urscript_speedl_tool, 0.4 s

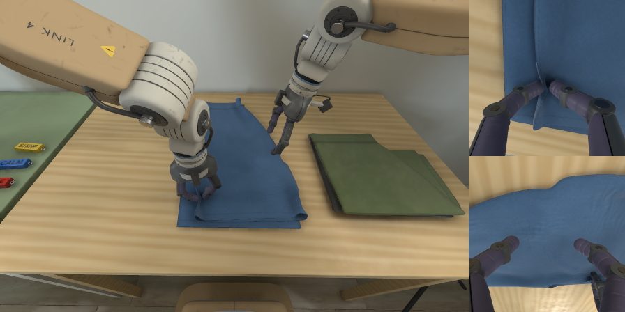R 101 352 365, -25 97 0, 0 0 -100, 64, tips 0 -41 146, 0 40 147. L -83 419 234, -2 100 0, 97 2 26, 6, tips 0 11 146, 0 -11 147. Base. Head 0 49. Camera 1238, 0 75 66, 100 0 0

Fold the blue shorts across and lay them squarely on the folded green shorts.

speedl(in_tool([0.000, 0.000, 0.000, 0.00, 0.00, 0.00]), a=5) # right
rq_move(125) # right
set_thumb([0.000, 0.000, 0.000]) # right
set_index([0.000, 0.000, 0.000]) # right
speedl(in_tool([0.000, 0.005, 0.002, 0.00, 0.00, 0.00]), a=5) # left
rq_move(255) # left
set_thumb([0.000, -0.016, -0.004]) # left
set_index([0.000, 0.019, -0.005]) # left
set_base([0.000, 0.000, 0.000])
set_head([0.00, 0.00])
